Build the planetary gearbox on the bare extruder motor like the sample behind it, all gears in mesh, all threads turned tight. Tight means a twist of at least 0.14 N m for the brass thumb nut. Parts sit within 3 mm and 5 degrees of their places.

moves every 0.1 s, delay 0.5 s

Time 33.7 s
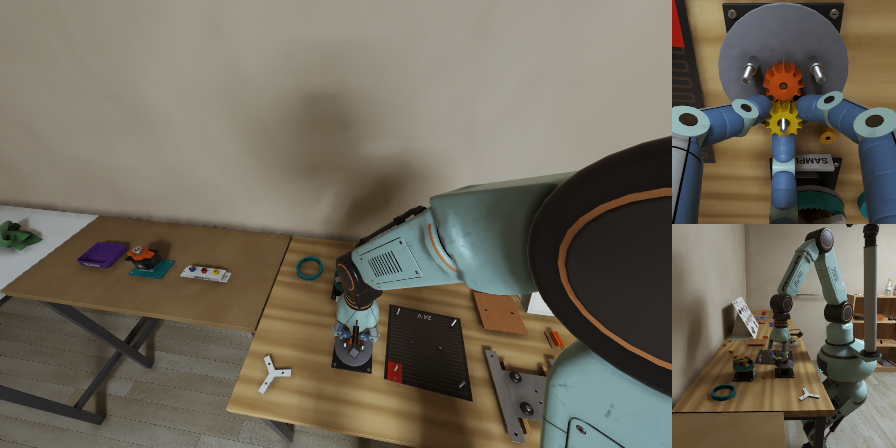C543 R516646314500600500421500561020t500482646i515509646m484509646e545516267

hold
Rt500506497i492496496m508496496
Rt500499500i499500500m500499500
Rt500498500i502501500m498501500
Rt500496500i503502500m497502500
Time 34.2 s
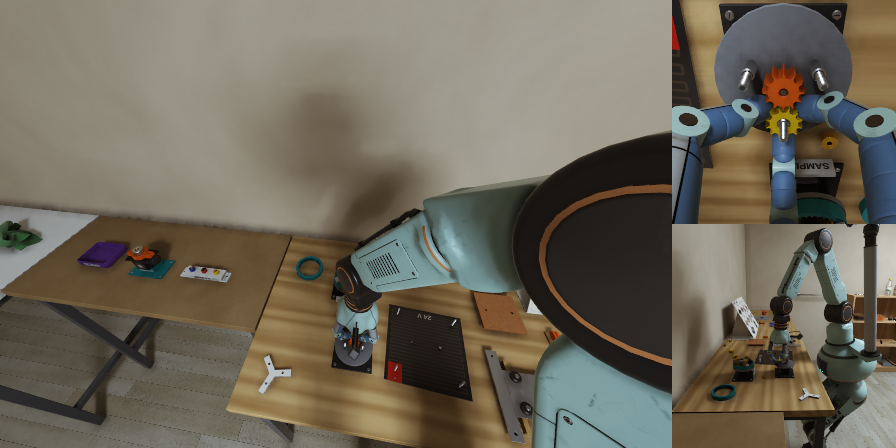C543 R516648315500600500421500561021t500481646i516510646m484509647e544517269

Rt500496500i503502500m497502500
hold
Rt500499500i502501500m497502500
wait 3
Rt500499500i501500500
hold
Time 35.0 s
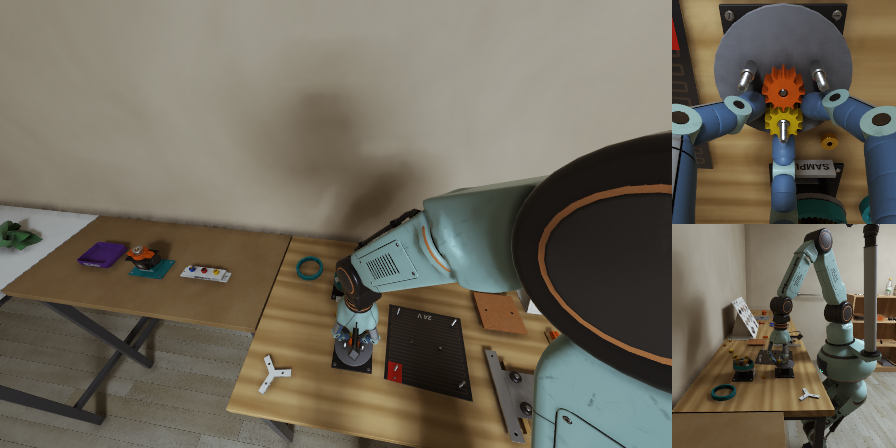C543 R516648314500600500421500561029t500477646i519511646m481511646e544517269

hold
R500494500
R500488500
R500480500
R502475501
R510472510500504500500
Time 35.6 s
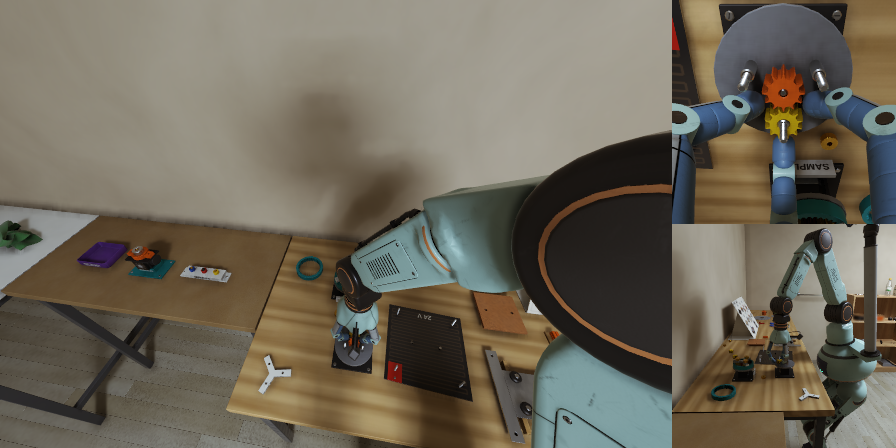C543 R516648314500600500421500561032t500476646i521512646m479512647e544517269

R519474520500508500500
R527484528499511500500
R532492533500513500500
R534499535500513499500
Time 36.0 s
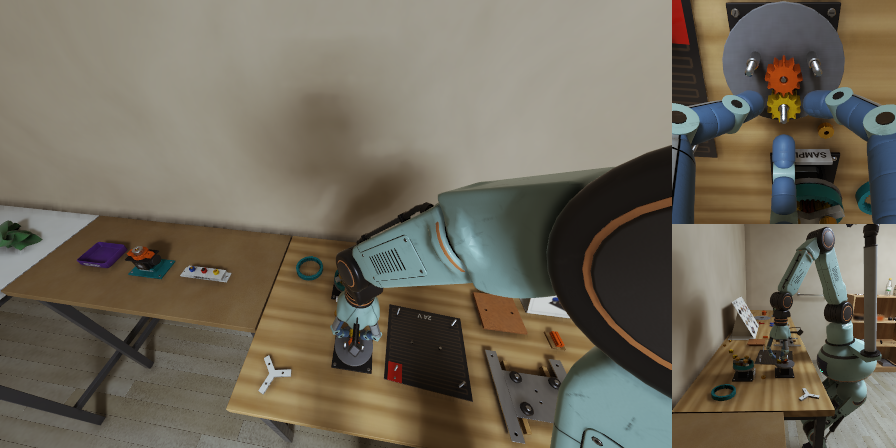C543 R516641315500600500421499561033t500476646i521512646m479512647e546515265

R534503535500513499500
R534505535500513500500
R534507535501512500500
R534509534501511499500
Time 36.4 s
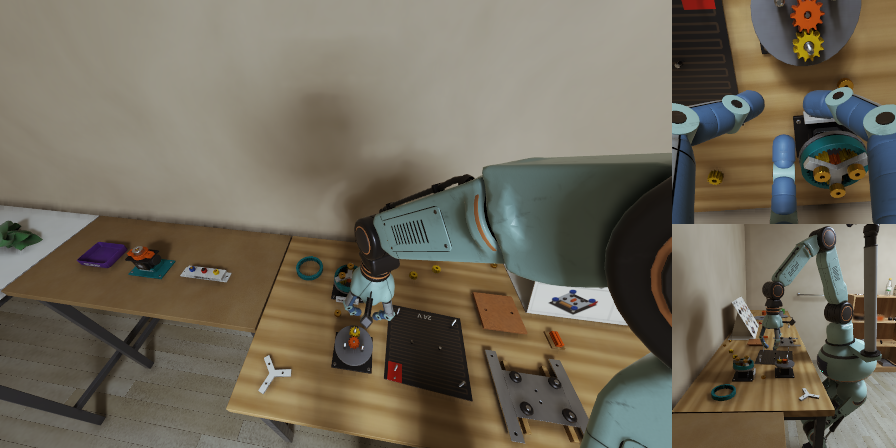C543 R525632324499600500430500571033t500476646i521512646m479512647e550513262

R534510534500511499500
R533512534500510499500
R533514534501510499500
R529515530501509500500
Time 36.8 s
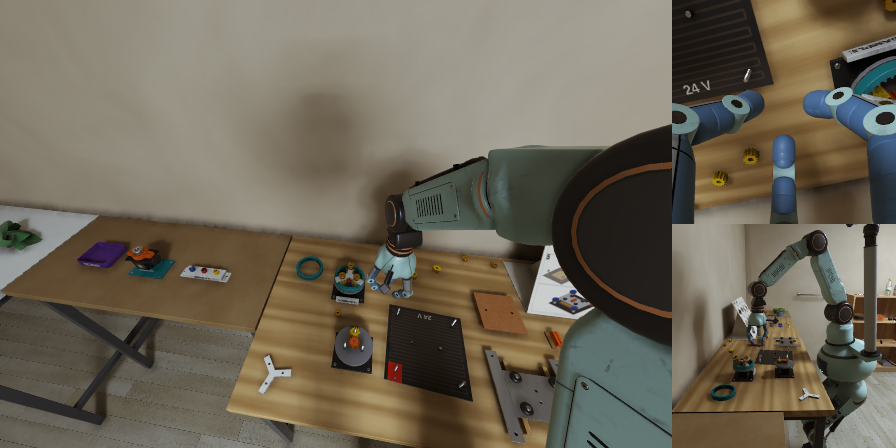C543 R540633340499600499445500583033t500476646i521512646m479512647e552517271

R525516526501507500500
R520516520501506499500
R515515515501505499500
R509513510501504500500
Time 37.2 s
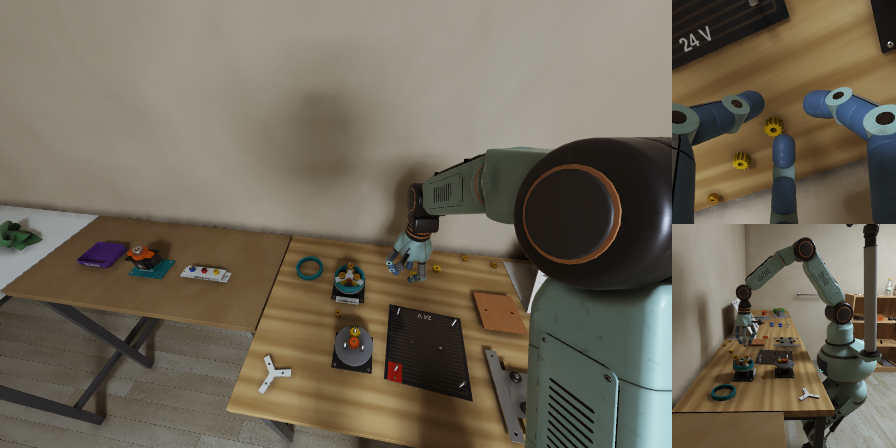C543 R554638355500600499459501591033t500476646i521512646m479512647e556525283

R505511506
R503507503500501500500
R501505501500501500500
hold
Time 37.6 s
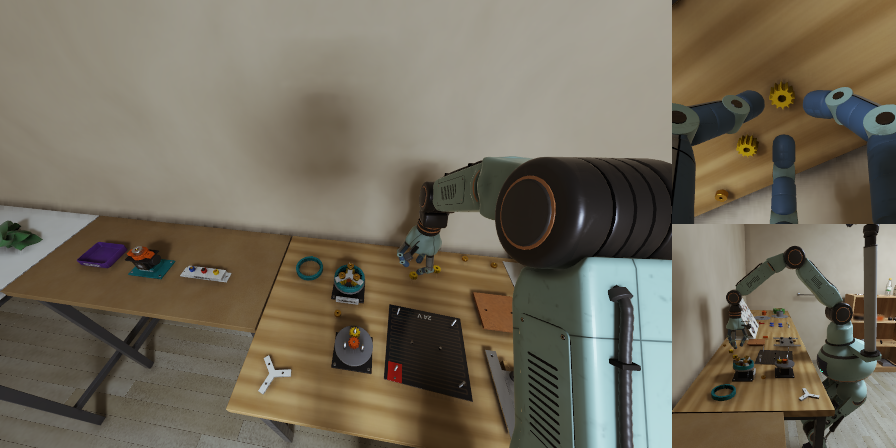C543 R564645365500600500469500595033t500476646i521512646m479512647e560533293

hold
hold
R500504499500505500500t500496500i503502500m497502500
R500509499500509500500
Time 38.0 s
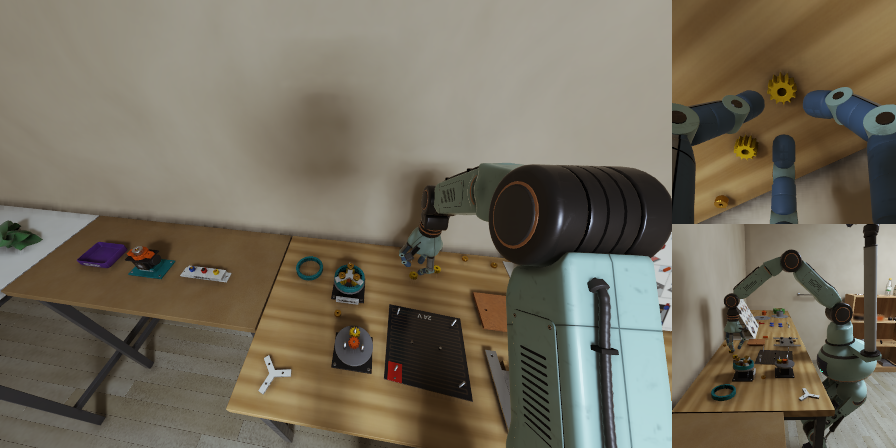C543 R566649368500600500472500596033t500476646i521512646m479512647e562537297

R501512499500509500500
R501514500500508500500
R500514500
R500513500
R500511500
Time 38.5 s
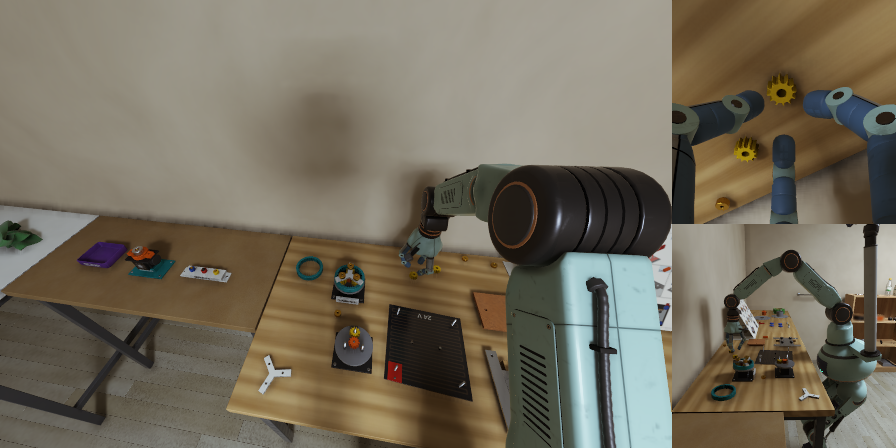C543 R566650368500600500475500597034t500475646i521512646m478513647e562538297

R500509500
R500506500
R500504500
R500502500
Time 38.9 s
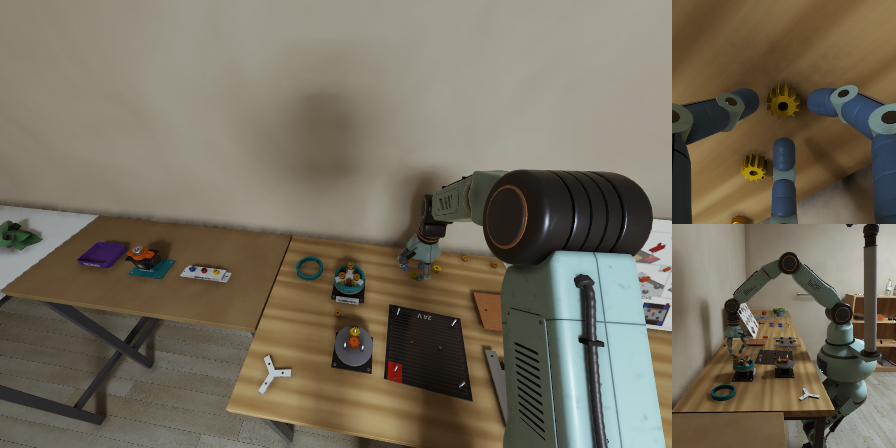C543 R566656368500600500486500599040t500472646i524514646m476514647e562540299

hold
hold
Rt500504500i496498500m504497500
hold
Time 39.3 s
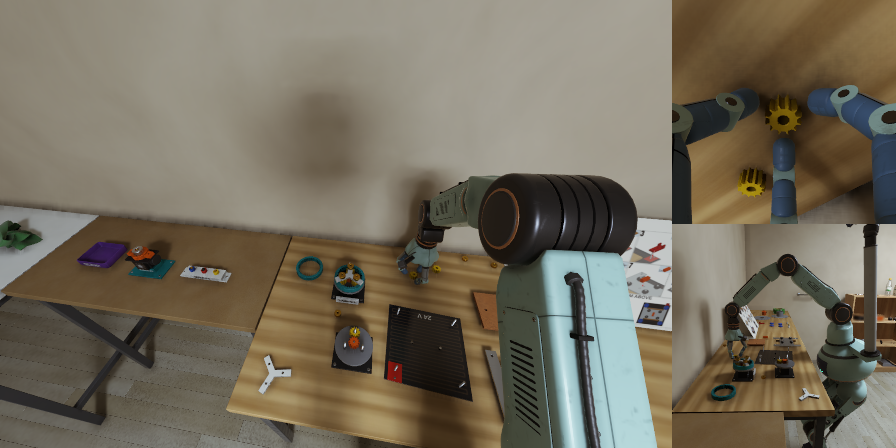C543 R566660368500600500486500599040t500472646i524514646m476514647e562542301

Rm504498500
Rt500504500i496498500m505498500
Ri496498500m504498500
Rt500504500i496498500m504497500
Rt500504500i496497500m504497500
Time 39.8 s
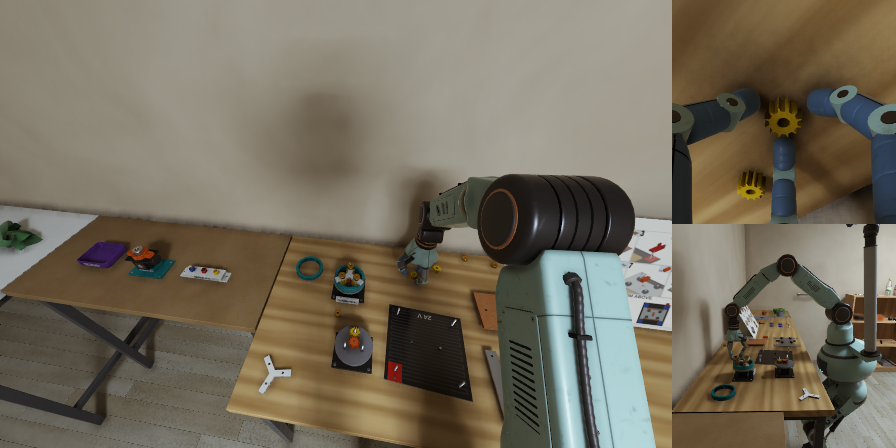C543 R566660368500600500486500599036t500474646i522513646m477513647e562542301

Ri496497500m504497500
Rt500501500i498498499m503499499
Rt500505497i492495495m509495495
Rt500510495i486492492m515492491
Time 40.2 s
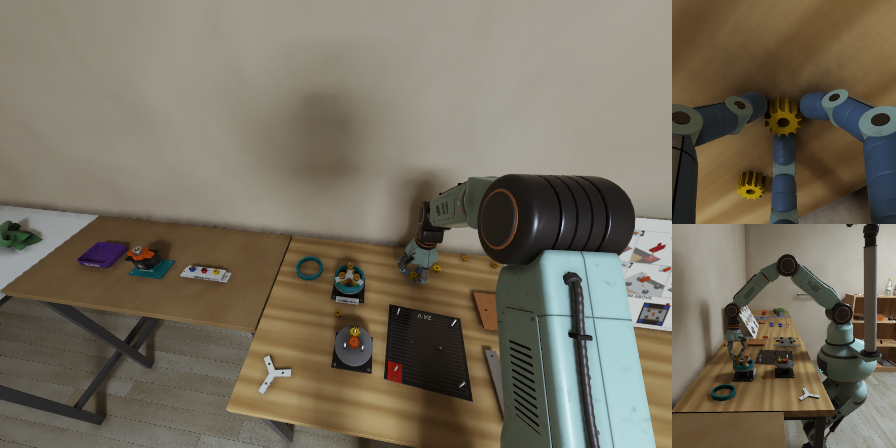C543 R566660368500600500486500599026t500478646i518511646m482511647e562542301

Rt500512494i484492491m516491490
Rm515492492
hold
hold
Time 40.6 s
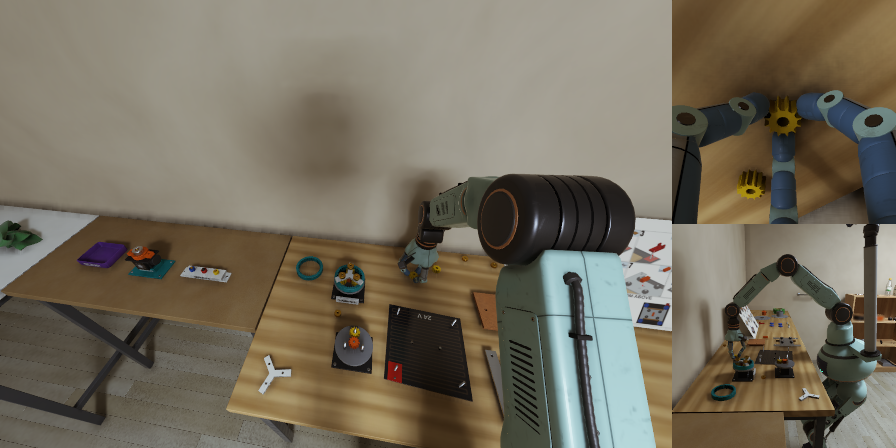C543 R566660368500600500486500599023t500480647i517509647m484509647e562542301

R500495500m515492492
R499488499
R495482494500499499500
R489478488500497499500
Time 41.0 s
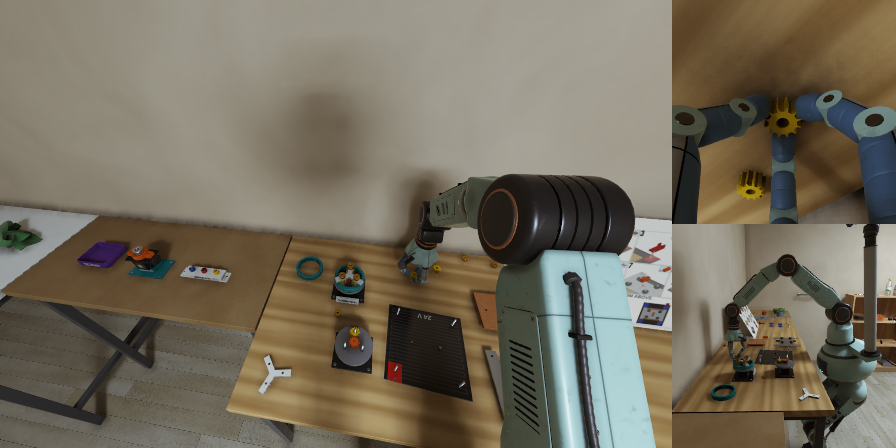C543 R566660368500600500486500599020t500481645i516508646m485508646e562542301

R481476481500495500500
R474476474500493501500
R469478469499491500500
R467480466499491500500
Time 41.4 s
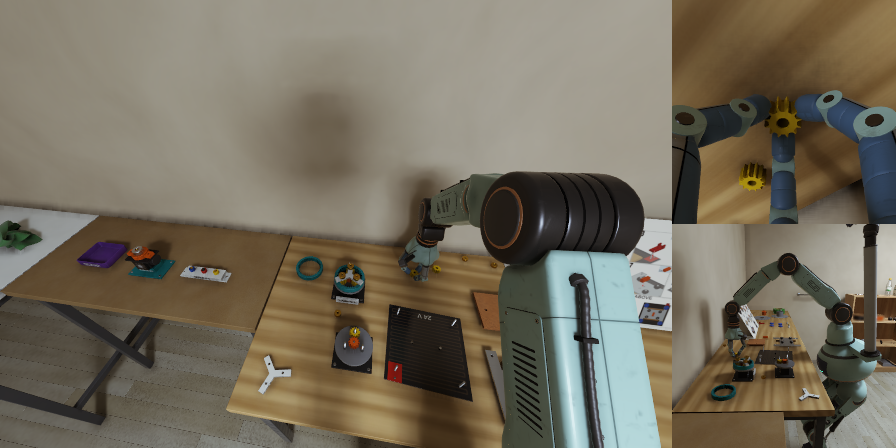C543 R566657367500600500485500599020t500481645i516508646m485508646e562541300

R467482465499490500500
R466484465499489500500
R465486465499488501500
R465487464500488501500i484494492
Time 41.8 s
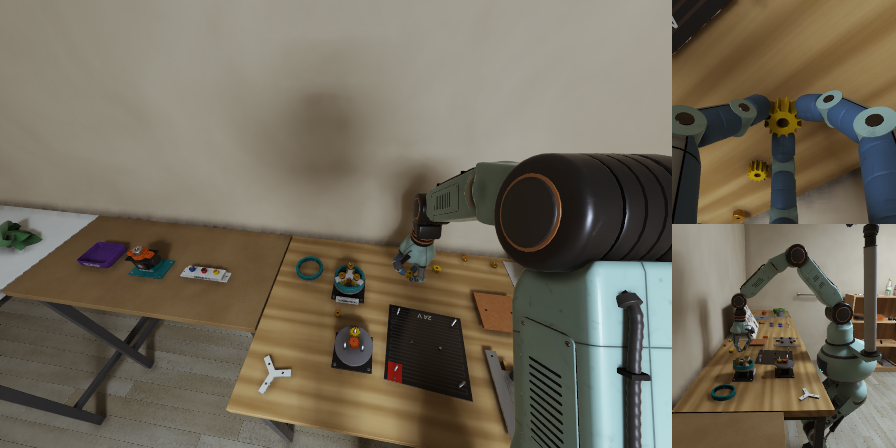C543 R557647358500600501477499597020t500481645i516508646m485508646e558531291

R465488464500487500500
R465490464499487500500
R465492464499486500500
R465494464499485501500
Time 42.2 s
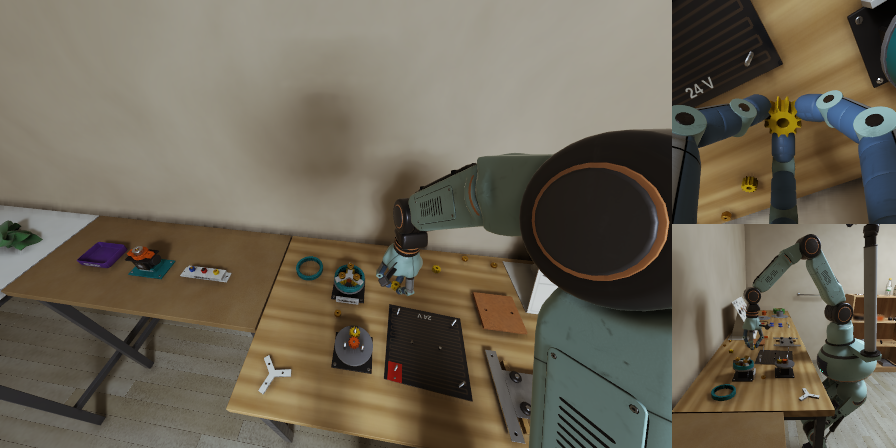C543 R543639342501600500462500592020t500481645i516508646m485508646e553521278

R467496466499486501500
R471499470499486500500
R476502476499488500500
R481505481499490501500
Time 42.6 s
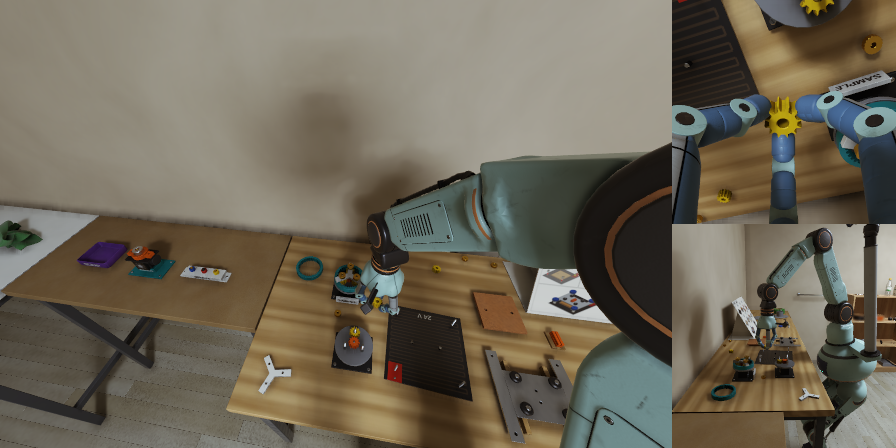C543 R528634326501600501444500583020t500481645i515509646m485508646e551515266

R487507487499493501500
R492508492500495501500
R496507496500497500500
R498504498
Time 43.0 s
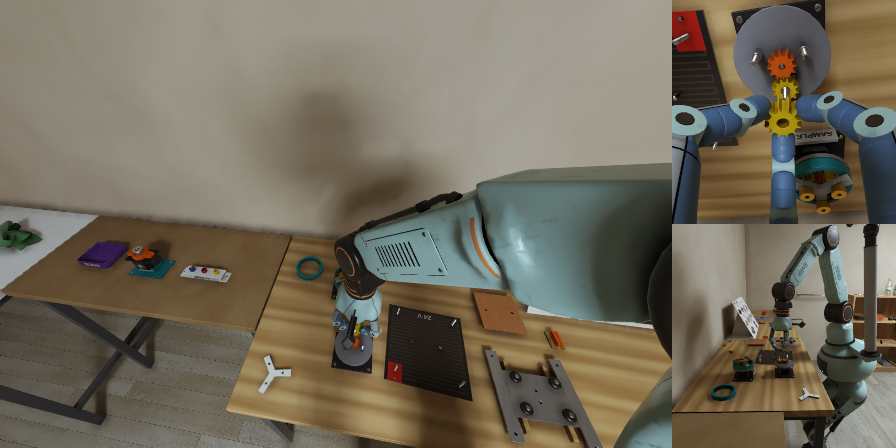C543 R514633312501600501428500569020t500481645i515509646m485508646e549512259

R499502500
hold
hold
hold
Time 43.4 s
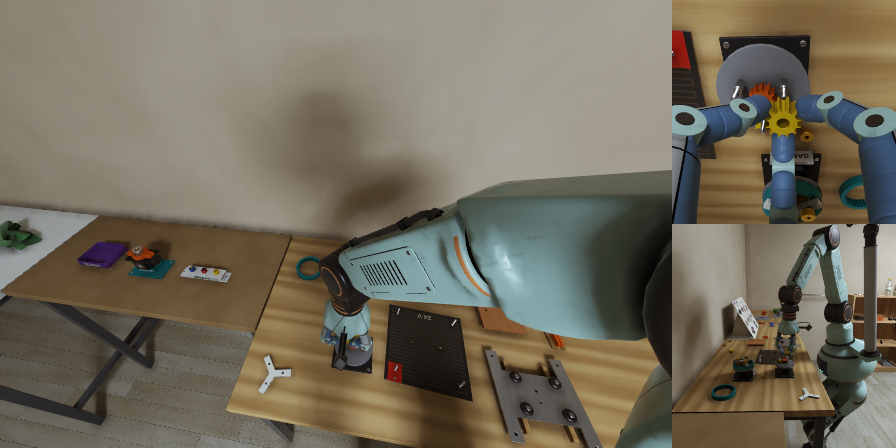C543 R509636307500600501421500562020t500481645i515509646m485508646e548512258

hold
R500503500500499501500
R501505500500498501500
R501505500
R500505500500499500500
R500507500
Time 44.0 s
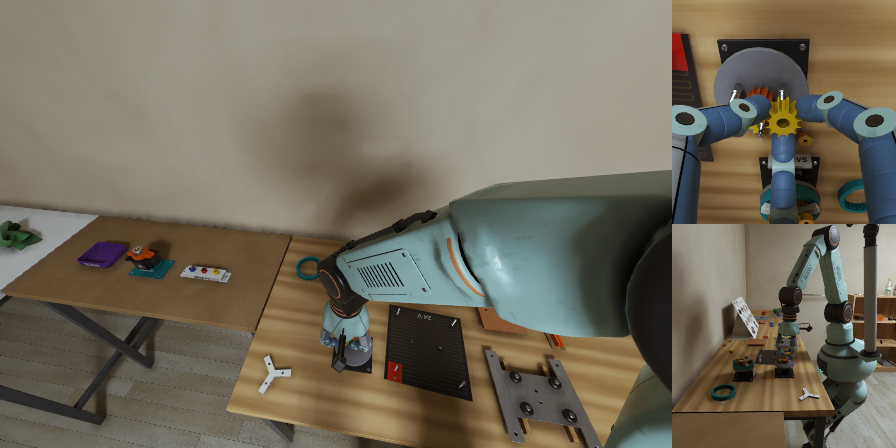C543 R509637306500600500421500562020t500481645i515509646m485508646e547512259

R500509500
R500509500
R500508500
R500506500
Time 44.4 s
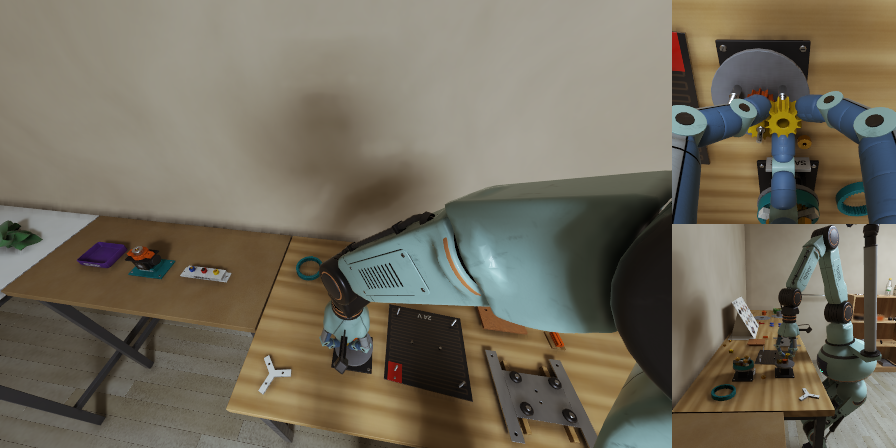C543 R509639306499600500420499560020t500481645i515509646m485508646e547513260

R500505500
R500506500
R500507500
R500508500
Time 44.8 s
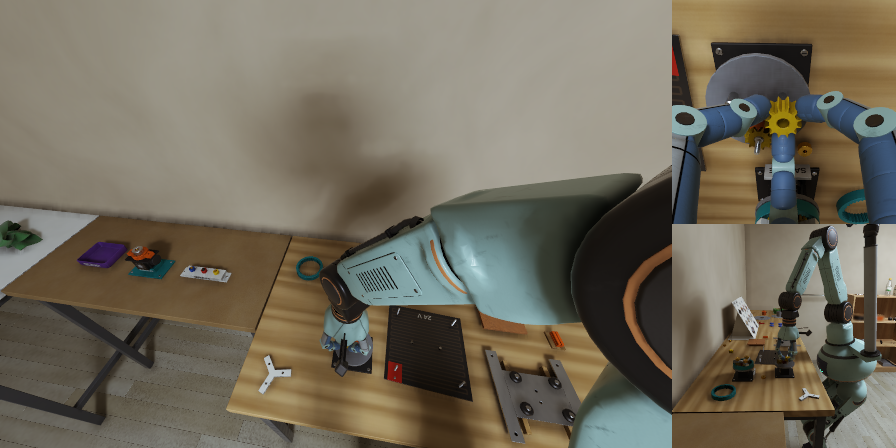C543 R509643306499600500420499560020t500481645i515509646m485508646e545514262

R500507500
R500505500
hold
R500501500
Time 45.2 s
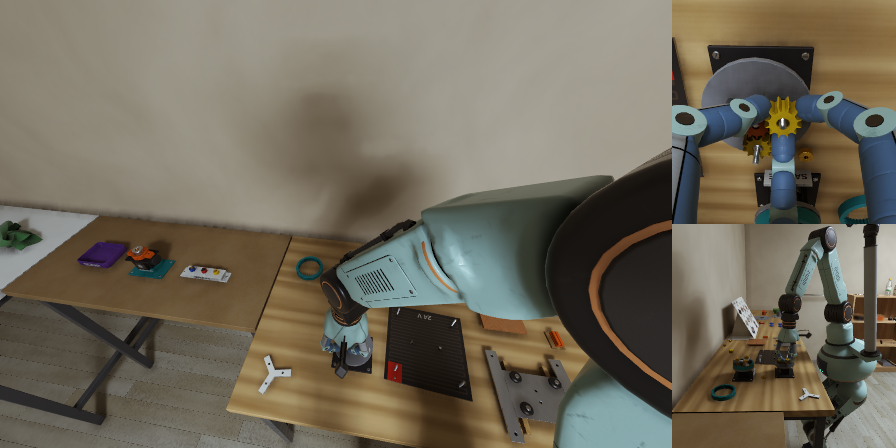C543 R509645306499600500420499560020t500481645i515509646m485508646e544515264

hold
hold
Rt500508497i488495494m512494494
Rt500503499i496498498m504498498
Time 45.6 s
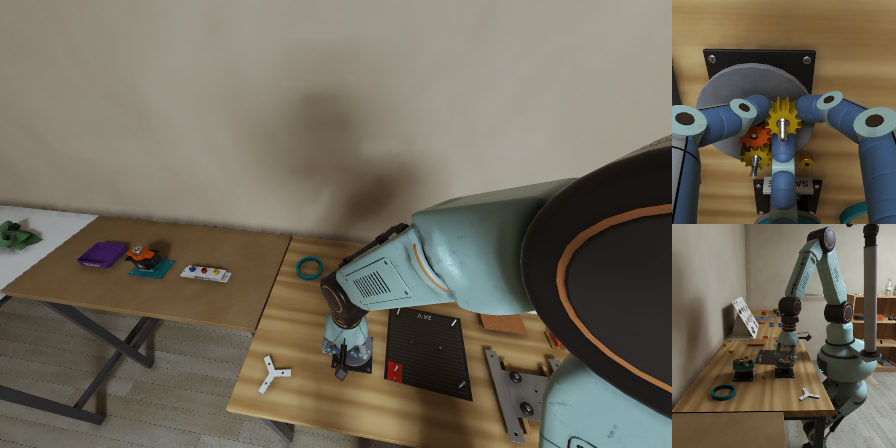C543 R509648306499600500420499560020t500481645i515509646m485508646e543516266

Rt500499500i501501500m499500500
Rt500497500i503502500m497501500
Rt500497500m498501500
hold
Ri502501500m497502500
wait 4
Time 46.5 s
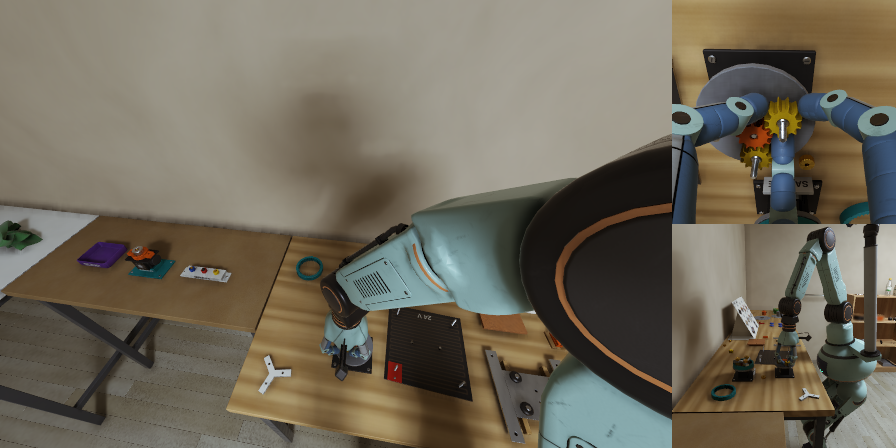C543 R509648306499600500420499560026t500478645i518510646m482509646e543516266

hold
R500494500
R500488500
R500480500t500499500i501501500m500501500
R502474502500501499500t500499501i501501501
R512473510500505499500t500498501
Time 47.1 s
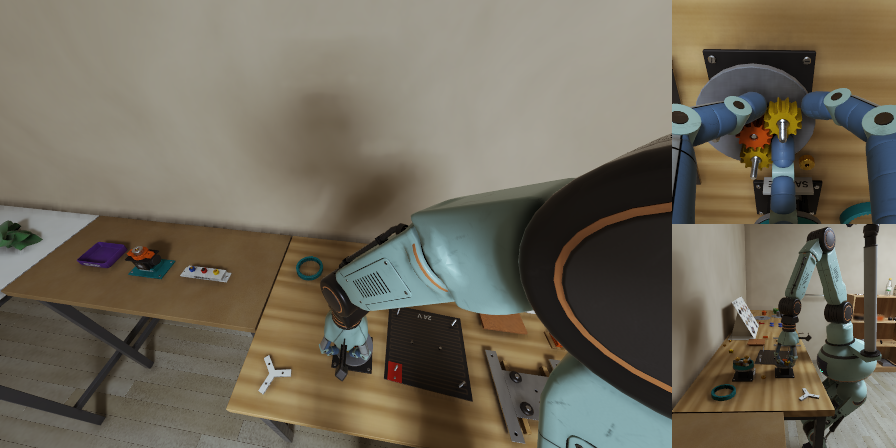C543 R509648306499600500420499560030t500477646i520511646m479511646e543516266

R524476520500510500500i501500501
R536484531500514500500m499500500
R544491538500517500500
R547498540500518500500
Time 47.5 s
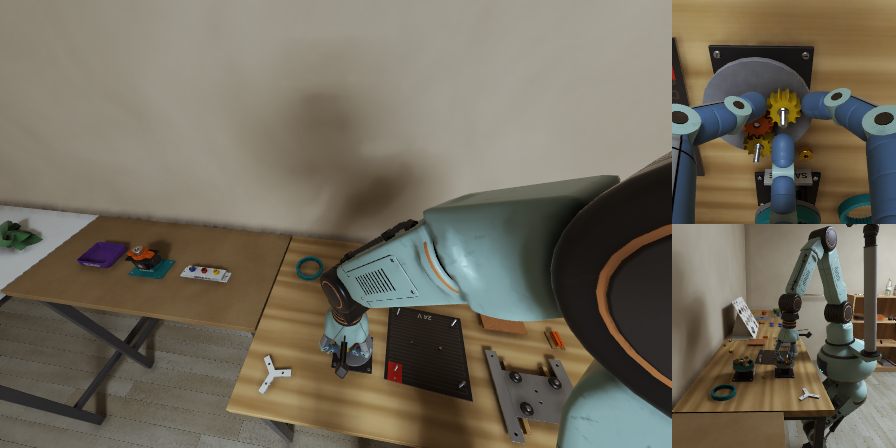C543 R509643306499600500420499560030t500477646i520512646m479511646e545514262

R548501540500518499500
R548504540500517499500
R548505540500516499500
R548507541500515499500
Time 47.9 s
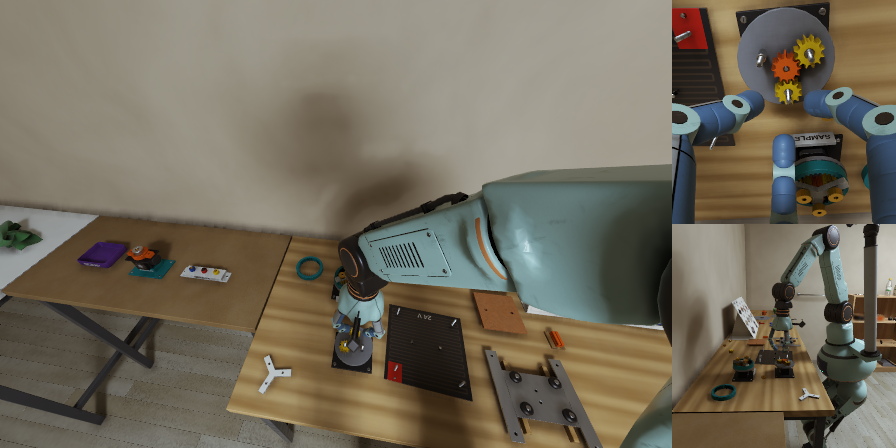C543 R519633315500600501429499570033t500476646i521512647m479512646e550512259

R548509541501514499500
R547511540501513499500
R546512539501512499500
R546513539501511499500
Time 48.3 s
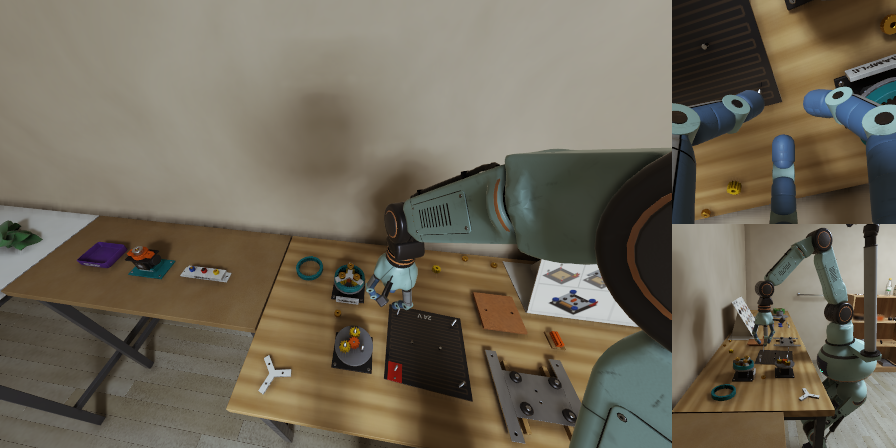C543 R539633332499600500449500586033t500476646i521512647m478512646e553515267

R543514537501510499500
R537515531501508500500
R531516527501507500500
R524515521501506499500
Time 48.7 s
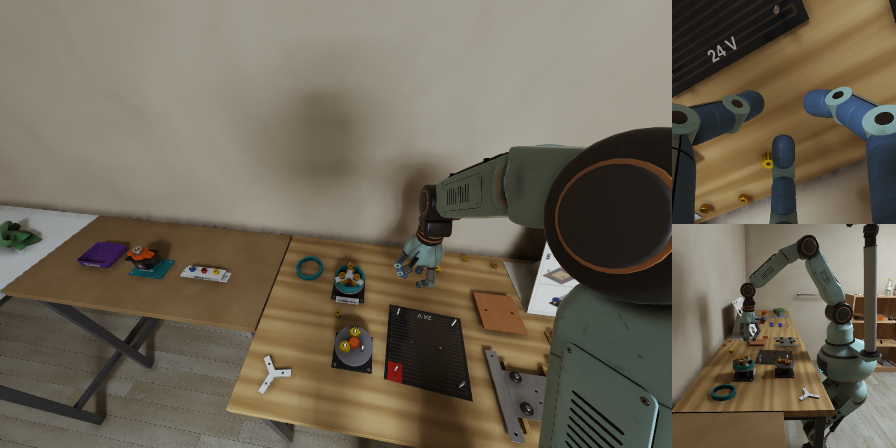C543 R559636350499600500469500595033t500476646i521512647m478512646e559522280

R518513516500505499500
R512511510500503499500
R508510506501502500500
R504508503501502500500
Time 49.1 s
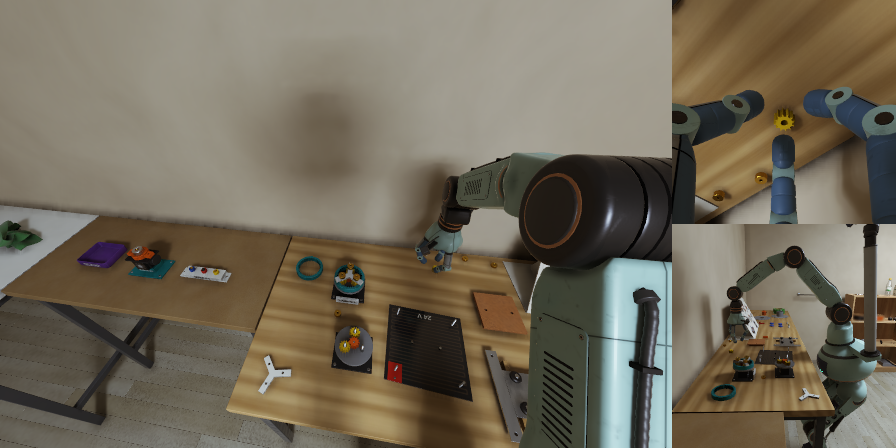C543 R578641366499600500484500599033t500476646i521512647m478512646e566534293

R502506502
R500503501
hold
hold
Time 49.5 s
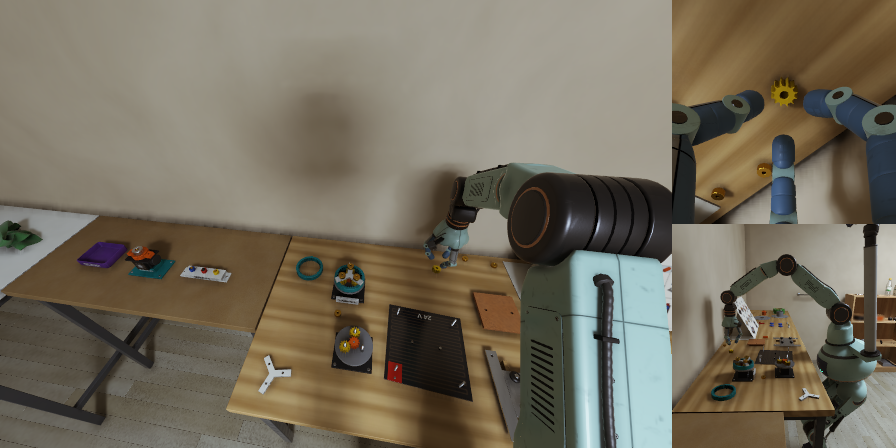C543 R586647373500600499491501600033t500476646i521512647m478512646e570542300

hold
R500504500t500497500i503502500m497502500
R500508500
R499512500t500497500
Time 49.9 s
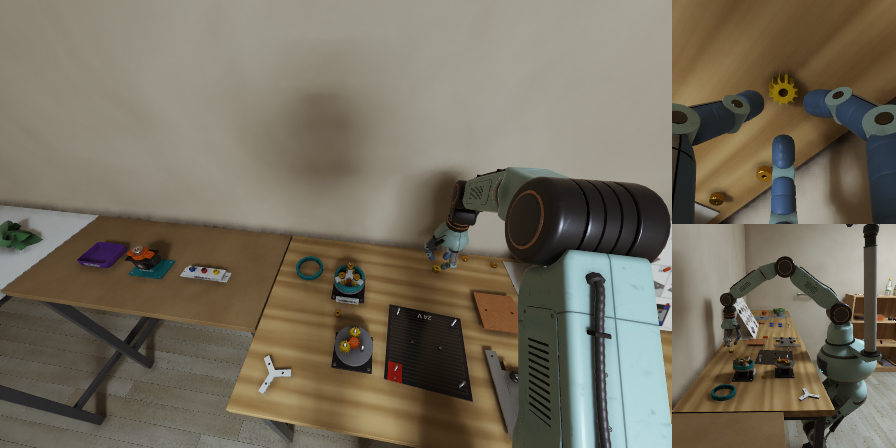C543 R587650374500600500493500600033t500476646i521512647m478512646e571544301

R499513500500499500500
R500514499
R500513499
R500511500
R500508500
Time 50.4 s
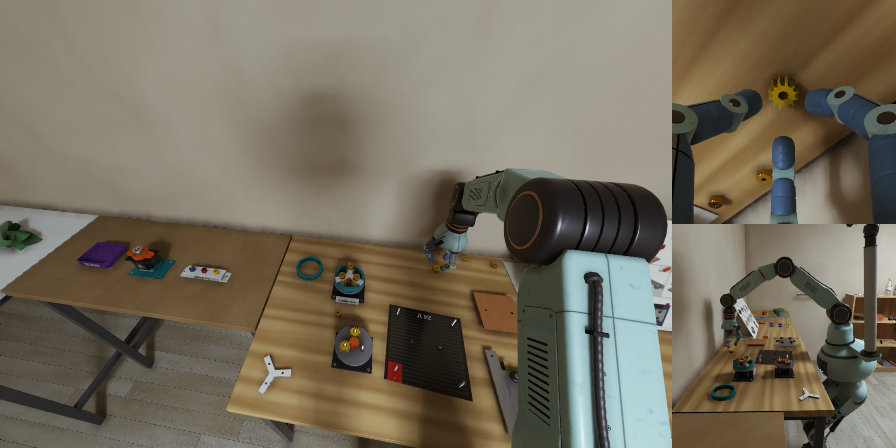C543 R587651374500600500493500600037t500473647i523513647m477513646e571544301

R500506500
R500504500
R500502500
hold
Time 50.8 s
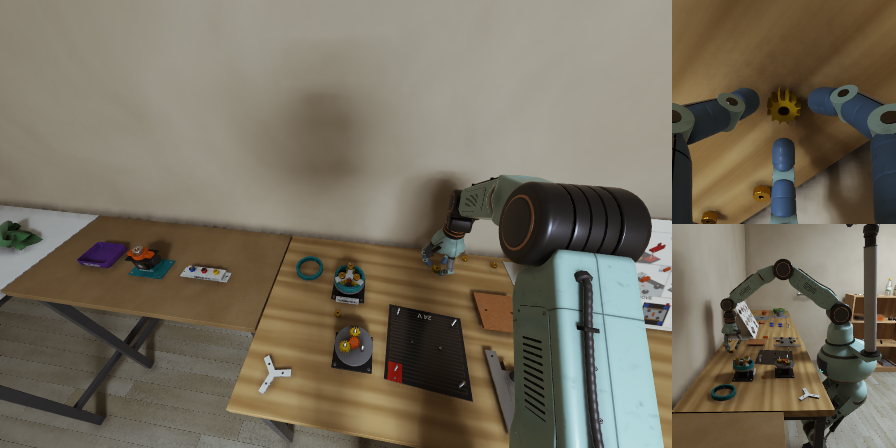C543 R587657374500600500492500600040t500472647i524514647m476514646e572547303

hold
Rt500505500i495497500m504498500
hold
Rt500505500i495497499m504498500
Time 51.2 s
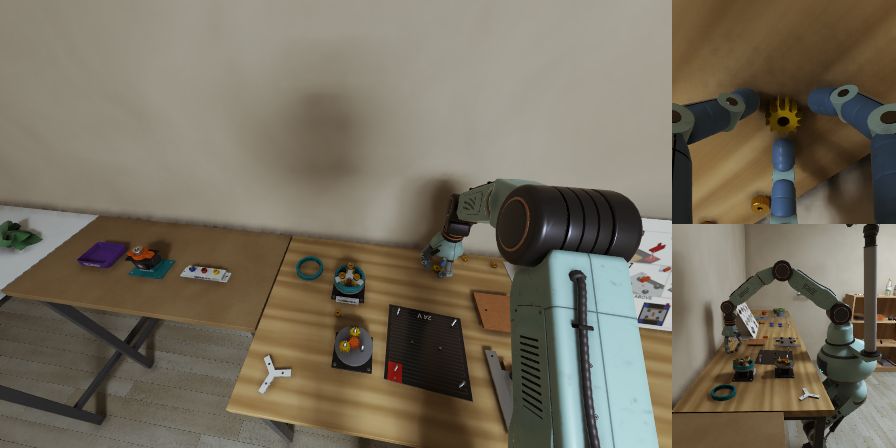C543 R587660374500600500492500600040t500472647i524514647m475514646e572548304

Rt500505500i495497499m504498500
Rt500505500i495497500m504498500
Rt500505500m504498500
Rt500505500i496498500m504498500
Rt500501499i498499499m501499499
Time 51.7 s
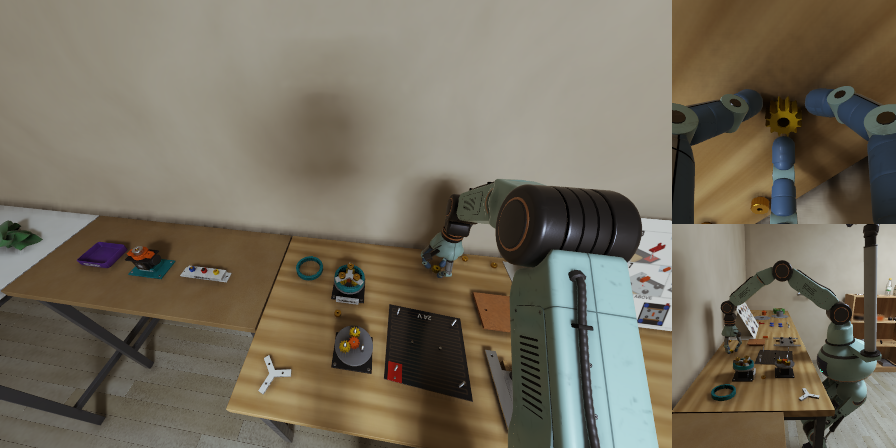C543 R587660374500600500492500600034t500475647i521512647m478513646e572548304

Rt500505497i492495495m507496496
Rt500510495i486491492m513492493
Rt500513494i483490491m516491492
Ri484490491
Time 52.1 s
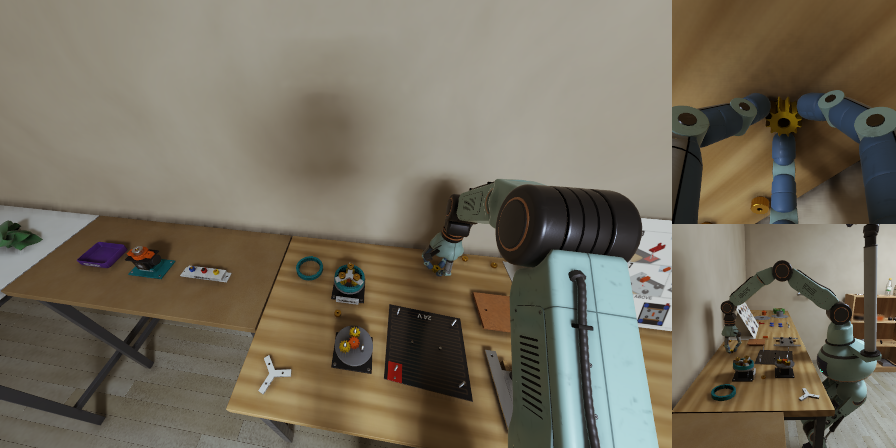C543 R587660374500600500492500600024t500481647i517510647m482511647e572548304

Rm514493493
hold
Ri485490491
R500499500
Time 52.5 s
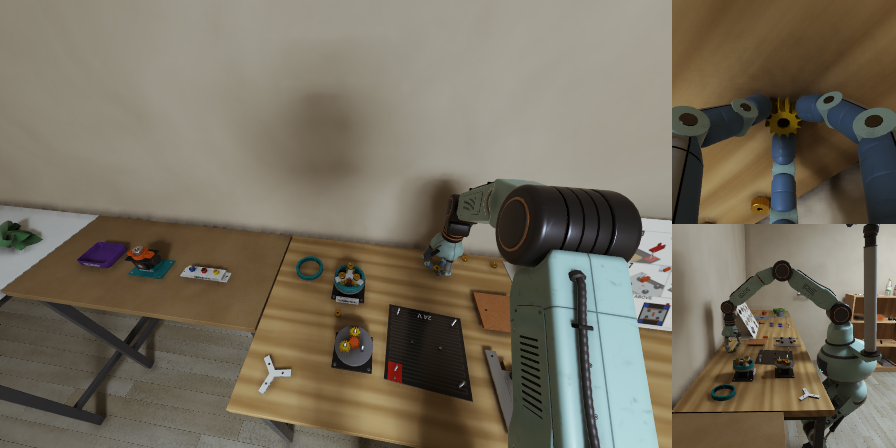C543 R587660374500600500492500600021t500482646i515509646m483509646e572548304

R500494500
R499489499
R494483494500499500500
R488479488500497500500
R480477480500495500500
R472477472499494500500
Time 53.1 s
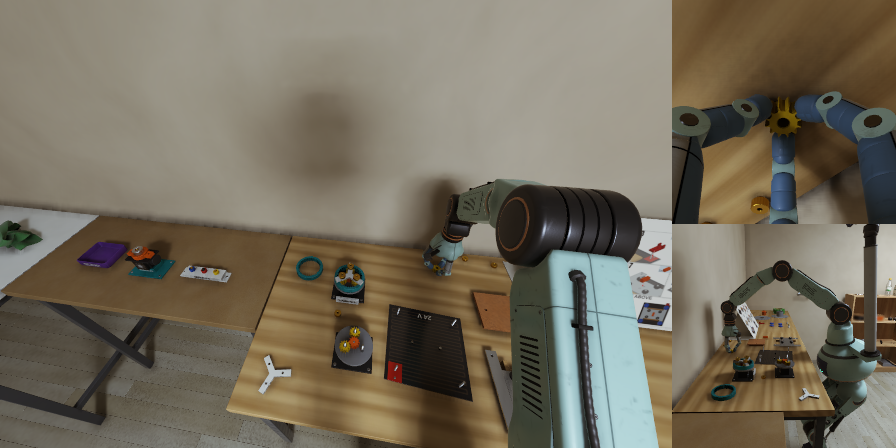C543 R587660374500600500492500600020t500482646i515509646m484509645e572548304

R465478466499492500500
R460479461500490500500
R457481458500489500500
R457483457499488500500
